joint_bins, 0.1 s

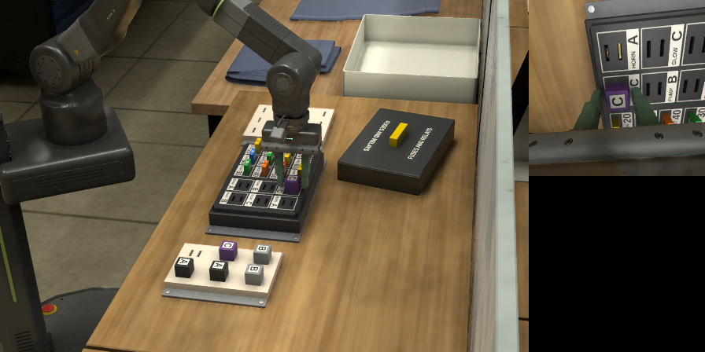R joints 44 51 70 0 59 -103, 435 -459 71, 0 0 -100, -85 52 0, 39. Torso joints 487. Base. Camera -73 -1904 963, 26 83 -50, 95 -32 -4

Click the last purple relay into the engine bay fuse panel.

128 126 127 128 131 128 90 128 128 128 128
